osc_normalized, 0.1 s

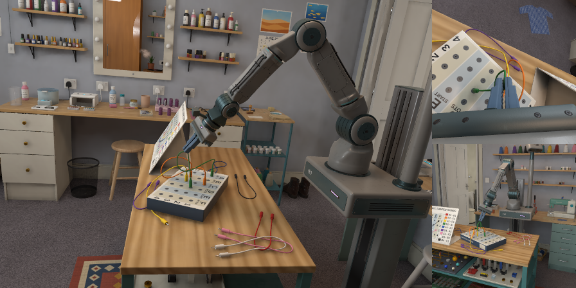R 647 -112 995, 56 -19 -80, 30 -86 41, 3. Base. Camera 775 1092 1393, -18 -94 -29, -98 16 9

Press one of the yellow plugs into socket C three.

[0.090, -0.015, 0.001, -0.130, 0.068, 0.122, 0.91, 0.002, 0.000, -0.002]
